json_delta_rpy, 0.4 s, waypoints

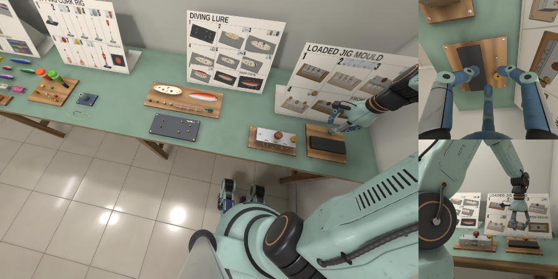R 398 -240 98, -1 1 -100, 79 -61 -1, 38, tips 0 -27 147, 23 14 147, -23 14 146. Base. Camera 36 221 624, 35 8 -93, 21 -98 0

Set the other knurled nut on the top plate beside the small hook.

{"arm": {"position": {"x": 21.2, "y": -43.1, "z": -26.3}, "rotation": {"roll": -0.3, "pitch": -0.1, "yaw": 44.1}, "grip": 0.26, "index": {"index_x": -0.6, "index_y": -0.4, "index_z": -0.8}, "middle": {"middle_x": 0.7, "middle_y": 0.1, "middle_z": -0.1}}, "base": {"forward": 0.0, "left": -0.1, "turn_left": 0.0}}
